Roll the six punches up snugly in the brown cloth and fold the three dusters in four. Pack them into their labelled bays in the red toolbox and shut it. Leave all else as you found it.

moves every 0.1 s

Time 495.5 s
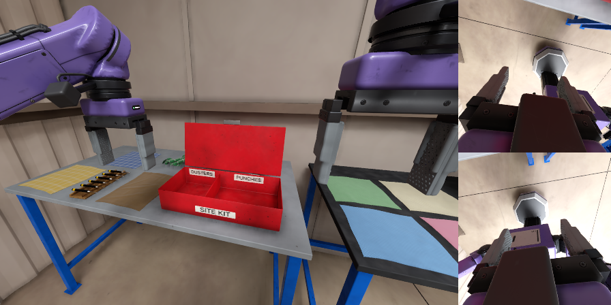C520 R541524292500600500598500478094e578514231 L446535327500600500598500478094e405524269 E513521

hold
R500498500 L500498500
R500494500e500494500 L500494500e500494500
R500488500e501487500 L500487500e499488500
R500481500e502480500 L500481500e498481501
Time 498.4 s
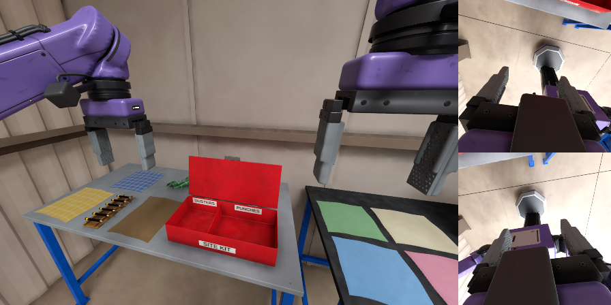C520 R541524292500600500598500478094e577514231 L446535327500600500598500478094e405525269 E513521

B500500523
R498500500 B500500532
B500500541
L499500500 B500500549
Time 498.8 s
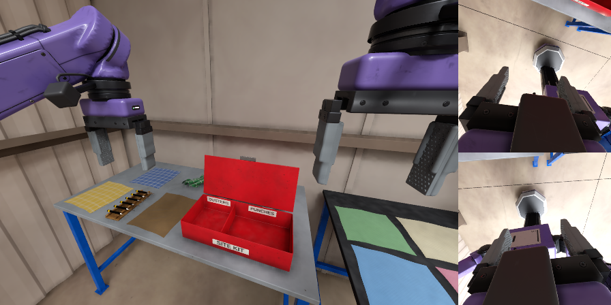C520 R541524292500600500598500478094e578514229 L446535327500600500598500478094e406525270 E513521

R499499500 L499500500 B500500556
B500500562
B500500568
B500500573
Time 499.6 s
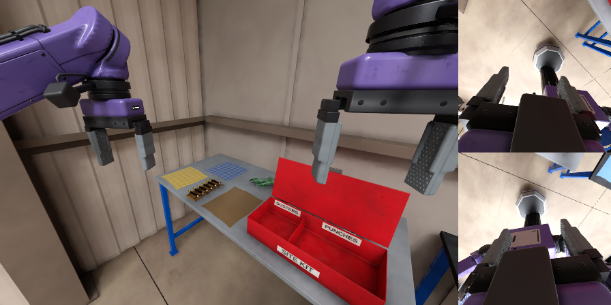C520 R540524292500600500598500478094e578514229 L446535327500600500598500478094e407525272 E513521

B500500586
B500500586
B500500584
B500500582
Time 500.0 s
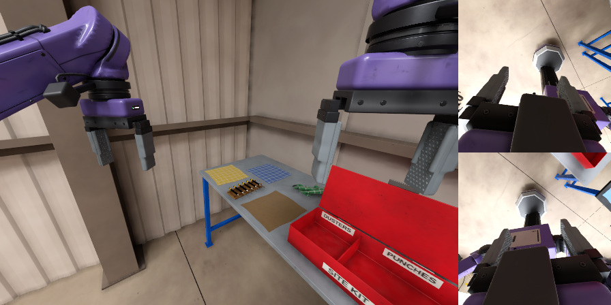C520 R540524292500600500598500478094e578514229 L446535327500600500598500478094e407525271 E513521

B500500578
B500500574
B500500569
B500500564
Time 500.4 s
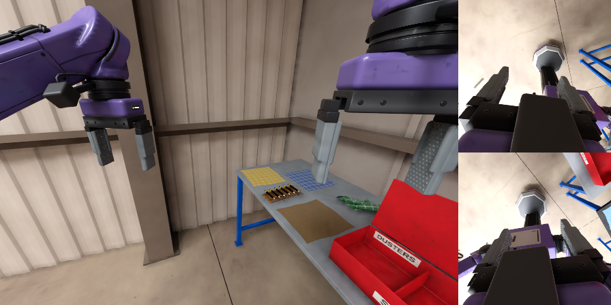C520 R540524292500600500598500478094e578514229 L446535327500600500598500478094e407525271 E513521

B500500557
R501500499 B500500550
B500500542
B500500533
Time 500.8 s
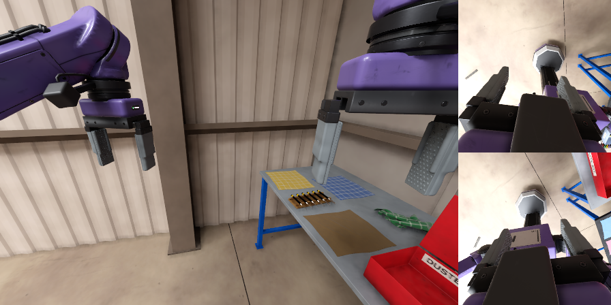C520 R541524292500600500598500478094e578514231 L446535327500600500598500478094e405525269 E513521

B500500524
R502500500 B500500516
L502499500
B503500502
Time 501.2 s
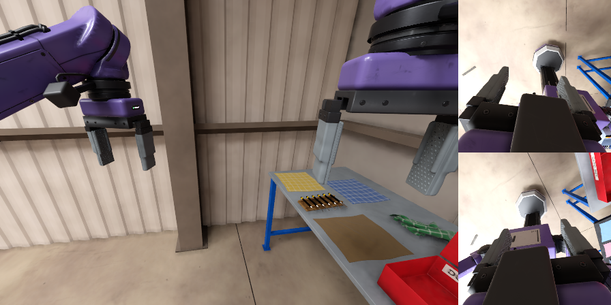C520 R541524292500600500598500478094e578514231 L446535327500600500598500478094e406525269 E513521

B508500499
R501500501 B515500499
B522500499
B528500500
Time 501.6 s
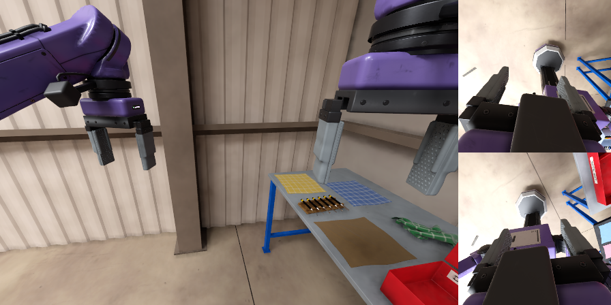C520 R541524292500600501598500478094e578514232 L446535328500600501598500478094e406524270 E513521

B534500500
B540500500
B546500500
B551500500
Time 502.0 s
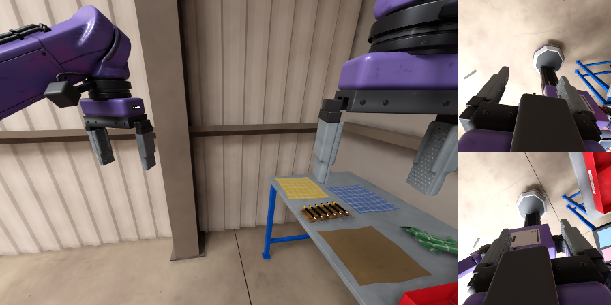C520 R541524292500600501598500478094e577514229 L446535327500600500598500478094e405524267 E513521

B556500500
B560500501
B564500501
B568500500
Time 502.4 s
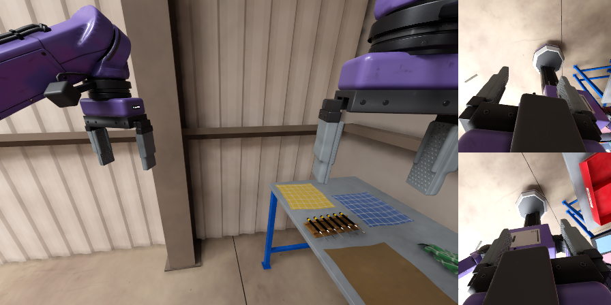C520 R541524292500600500598500478094e577514228 L446535327500600500598500478094e405524266 E513521

B571500500
B573500500
B574500500
B576500500
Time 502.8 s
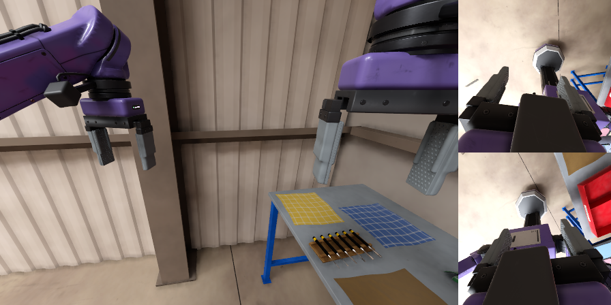C520 R541524292500600500598500478094e577514227 L446535327500600500598500478094e405524265 E513521

B576500501
B576500501
B575500500
B575500500
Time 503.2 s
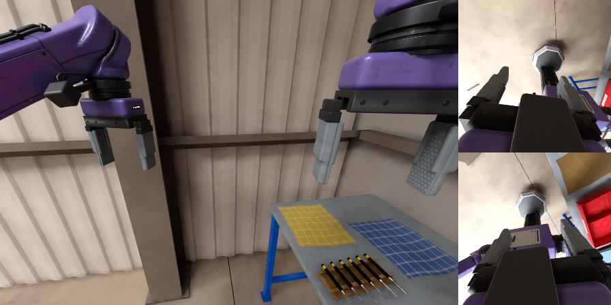C520 R541524292500600500598500478094e577514227 L446535327500600500598500478094e405524265 E513521

B573500500
B570500500
B567500500
B564500500
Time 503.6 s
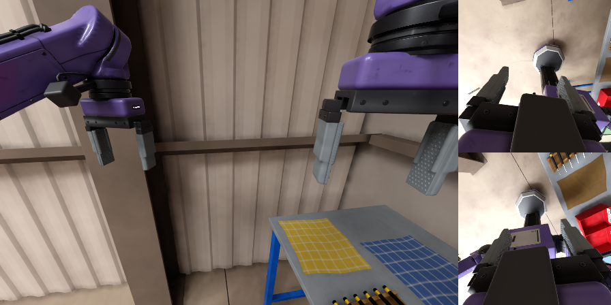C520 R541524292500600500598500478094e577514227 L446535327500600500598500478094e405524265 E513521

B560500500
B555500500
B550500501
B545500501
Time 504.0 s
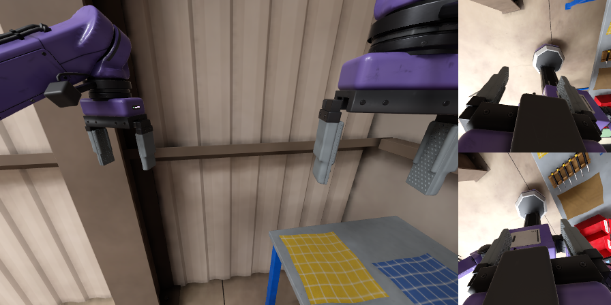C521 R541524292500600500598500478094e577514228 L446535327500600500598500478094e405524266 E513521

B540500500
B534500500
B528500500
B521500500
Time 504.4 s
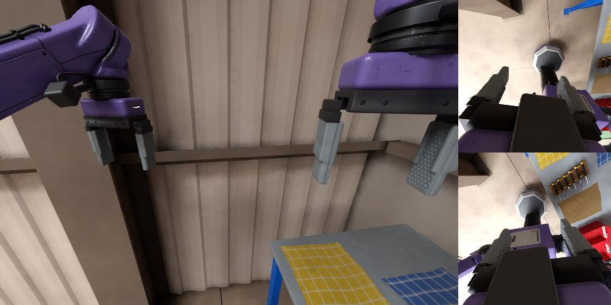C521 R541524292500600500598500478094e577514229 L446535327500600500598500478094e405524267 E513521

B514500500
B508500500
L499499497 B503500498
B500500492
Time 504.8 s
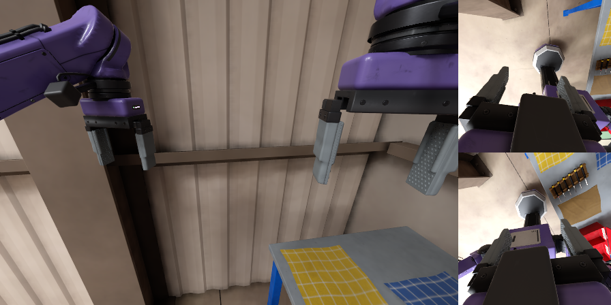C520 R541524292500600500598500478094e577514231 L446535327500600500598500478094e406524269 E513521

B499500484
B500500474
R502500500 L502500501 B500500465
B500500457
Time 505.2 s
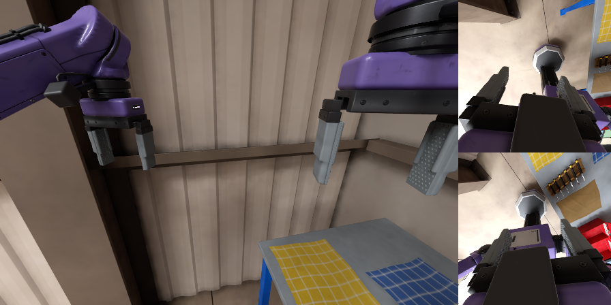C520 R541524292500600500598500478094e577514232 L446535328500600500598500478094e405524267 E513521

B500500450
L501500499 B500500443
L501500499 B500500436
R501500499 B500500431
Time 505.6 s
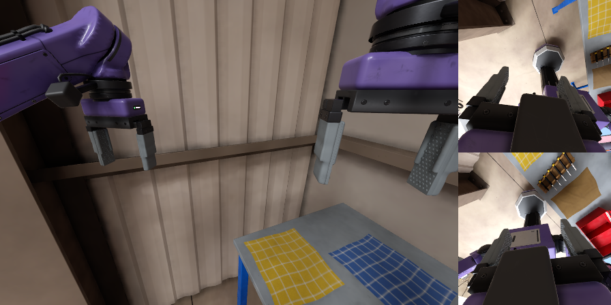C520 R541524292500600500598500478094e577514233 L447535328500600500598500478094e404524267 E513521

B500500426
B500500422
L501499500 B500500418
B500500416
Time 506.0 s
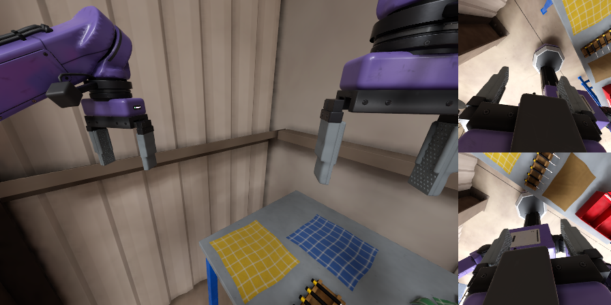C520 R541524292500600500598500478094e577514233 L447535328500600500598500478094e404524266 E513521

B500500414
B500500414
B500500414
B500500416
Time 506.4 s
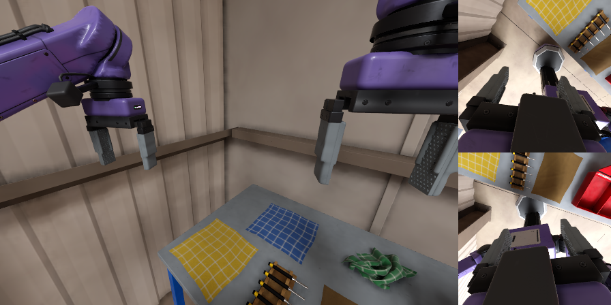C520 R541524292500600500598500478094e578514231 L447535328500600500598500478094e406524269 E513521

L500500499 B500500418
B500500422
B500500426
B500500431
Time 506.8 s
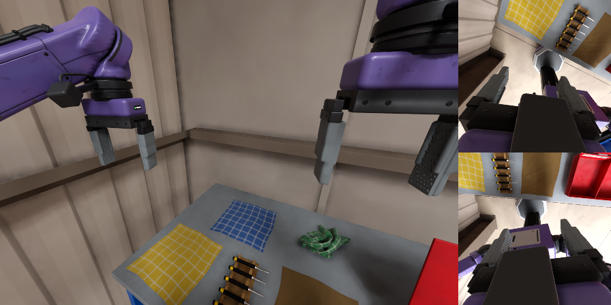C520 R541524292500600500598500478094e578514231 L447535328500600500598500478094e406524269 E513521

B500500436
B500500443
B500500450
L499500499 B500500458
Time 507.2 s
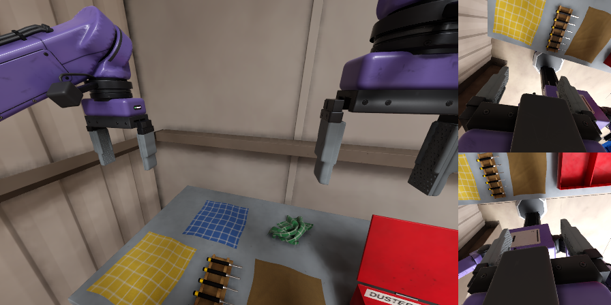C520 R541524292500600500598500478094e577514232 L447535328500600500598500478094e405524268 E513521

B500500466
R499500500 B500500475
L498500500 B500500483
R498500501 L498500500 B500500492
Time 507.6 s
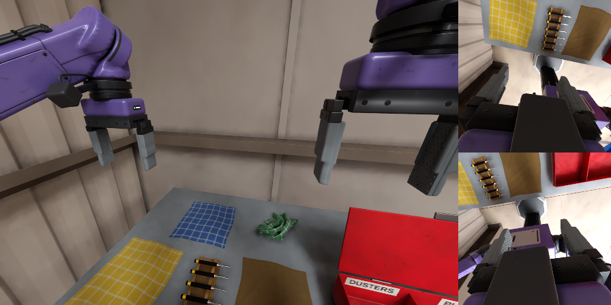C520 R541524292500600500598500478094e577514231 L446535327500600500598500478094e405524269 E513521

hold
hold
hold
hold
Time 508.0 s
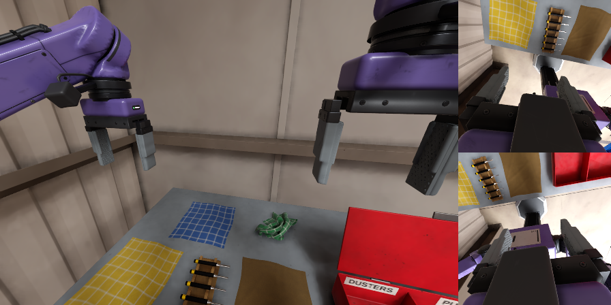C520 R541524292500600500598500478094e577514231 L446535327500600500598500478094e406524269 E513521

hold
E499505
E497527
E493559
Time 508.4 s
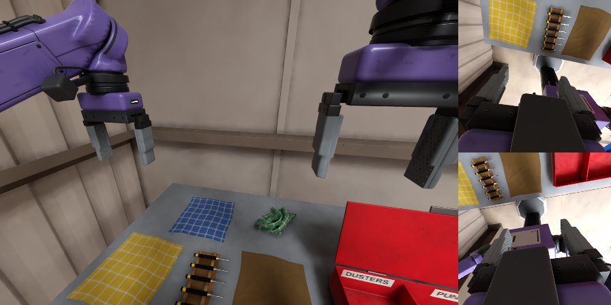C523 R540523292500600500598500479094e577513232 L446534327500600500598500479094e405523269 E512524

E490591
E488610
E488609
E490588
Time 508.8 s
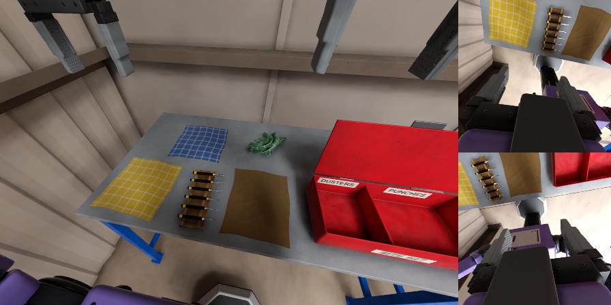C548 R537513299500600500599500484094e577503240 L441524329500600500599500484094e403514268 E510548

E494554
hold
hold
hold
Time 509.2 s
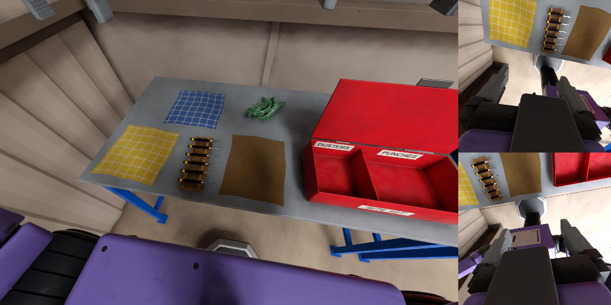C556 R536511301500600500599500486094e577501243 L439522330500600500599500485094e403511269 E509556

hold
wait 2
R501502500500499500460 L500502500500501500460
R502504500500497500460 L501505499500503500460
R504509499500493500463 L503511499500507500460
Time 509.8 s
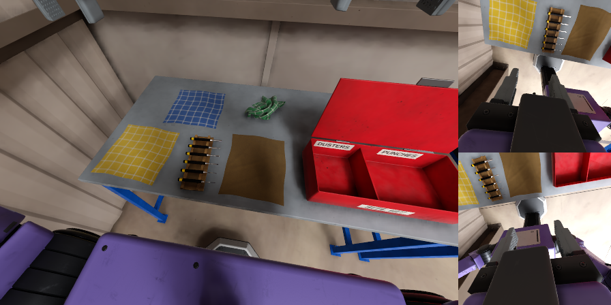C556 R536512302500600500599500487056e578501244 L439522330500600500599500484054e402512269 E509556

R505514499500490500500 L504517498500510500478
R508521499500486500500 L506524498500513500500
R509526500500484500500 L507530497500516500500
R510529500500482500500e535519515 L508534496500518500500e478529518
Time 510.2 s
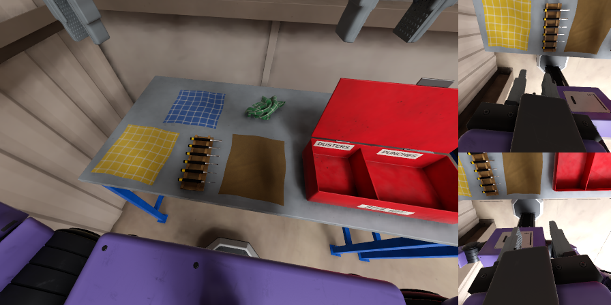C556 R539519301500600500600500503054e587505247 L441531329500600500595500469032e396518273 E509556

R511531500500481500500e535522517 L508537495500519500500
R511533500500480500500e533524517 L509538495500519500500
R511534500499480500500e530525515 L509539495499520500500
R510535499499480500500e528526515 L510540494499520500500
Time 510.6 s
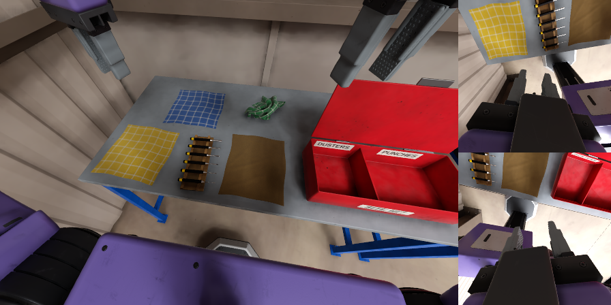C556 R543531301500600501596500528050e600513252 L444545327500600501584500447032e388530279 E509556

R510536499500480500500 L509541494499519500500e488525509
R510538500500480500500 L510542494500519500500e489524507
R510539501500480500500 L510543494500519500500
R510539501499481500500 L510543493500519500500
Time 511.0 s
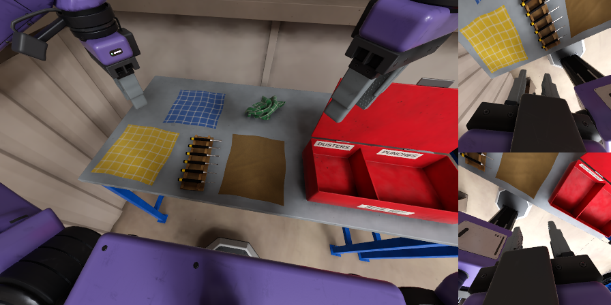C556 R546545301500600500586500551050e609524258 L448560325499600500569501427032e384539283 E509556

R510540501500481500500 L510544493500519499500
R509541500499481500500 L510545493500519499500
R509541500500480500500e518535509 L510546493500519500500
R509542501500480500500 L511547493500519500500
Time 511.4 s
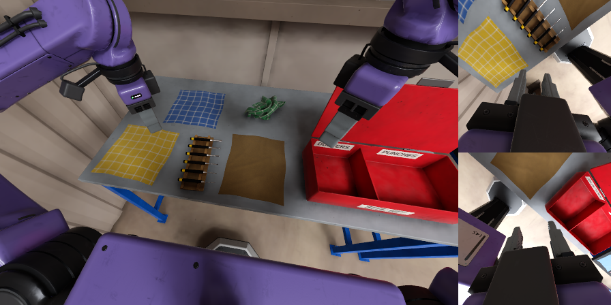C556 R550560301500600500570500571050e616536261 L451577323500600500549500413032e381548285 E509556

R510544502500480500500 L511548492500519500500
R510546503500480500500 L512549492500519500500e497523506
R509548503500480500500 L511550491500519500500e498523506
R509549504500481500500 L512552491500518500500e498522506
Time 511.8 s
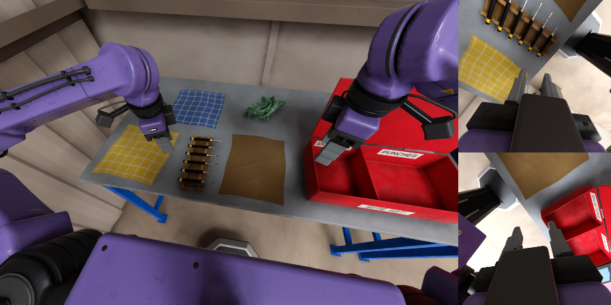C556 R553574302500600500552500585050e622549263 L455593320499600500529500404032e380556287 E509556

R509551505500481500500 L512553490500518499500e501521506
R509551505500481500500 L512553490500518499500
R508549505500482500500e507536497 L511551490500517500500
R507543504500484500500 L510545492500515500500
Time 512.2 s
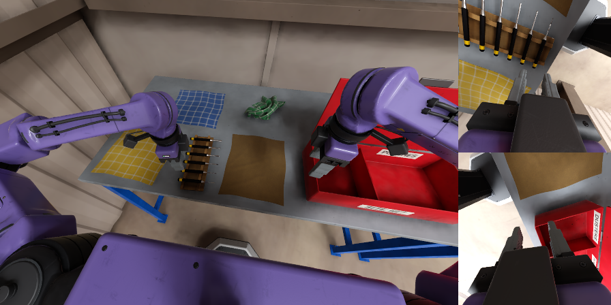C556 R556595304500600500527500596050e625563262 L460615316500600500504500400032e381564289 E509556

R506535503500487500500 L508537493500512500500
R504525502500491500500 L506525495500508499500
R503516501501494500500 L504516496500505500500
L502508498
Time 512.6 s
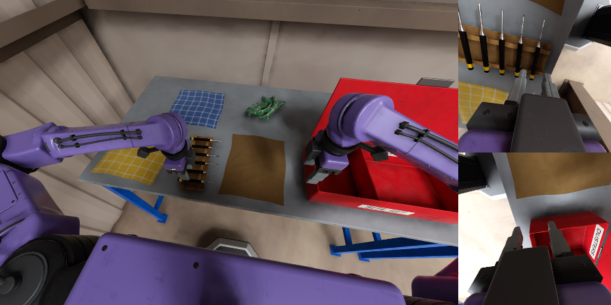C556 R558606305500600500514500599050e626569260 L463626314500600500491500400032e382567291 E509556

L501503499500501500500
R500500501
hold
hold
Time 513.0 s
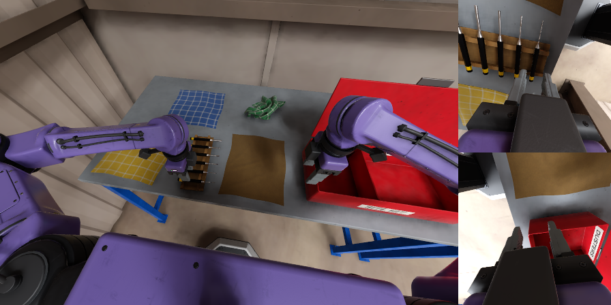C556 R558607306500600500513500599050e627570260 L463627314500600500490500400032e382568292 E509556

L499502500
L499504500
L500508500
L500511500
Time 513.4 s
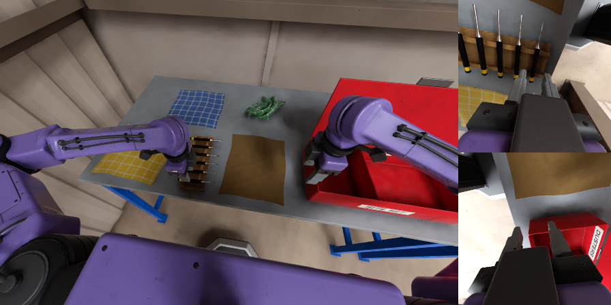C556 R558607306500600500513500599050e627570260 L463629314500600500490500400032e382568292 E509556

L500516500
L499520501
L499522501
L500521500e500511500
